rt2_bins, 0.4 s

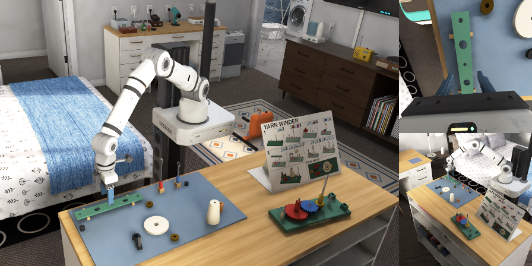R 359 -568 929, 0 0 -100, 100 -1 0, 57. Base. Camera 1436 -959 1811, -71 52 -47, 56 83 8

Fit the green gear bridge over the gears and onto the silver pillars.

0 128 130 106 128 128 128 123 128 128 128
